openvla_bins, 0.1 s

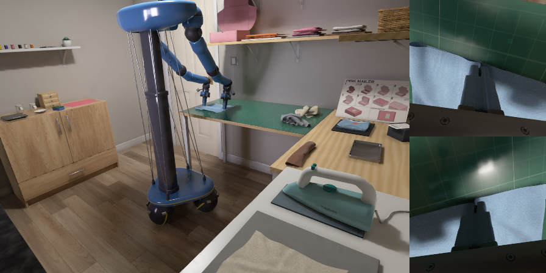R 181 -266 2210, -12 98 15, -64 4 -77, 2. L -7 -313 2364, -12 98 15, 64 -4 77, 2. Base. Camera 1380, -6 -93 -36

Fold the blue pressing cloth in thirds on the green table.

128 128 128 128 128 128 2 128 128 128 127 128 128 4 128 128 128
